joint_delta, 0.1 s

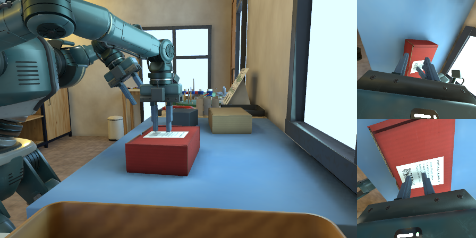R joints 107 9 -110 79 -70 77 -24, 491 2 95, 0 0 -100, 100 -1 0, 28. L joints 119 40 -103 138 -104 81 8, 385 116 167, 55 -2 -84, 84 -2 55, 40. Torso joints 346. Base. Camera 681 -736 250, -19 97 -17, 98 19 -1

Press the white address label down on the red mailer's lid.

R490502493512491487510500 L508516497497518499481500 B500500500
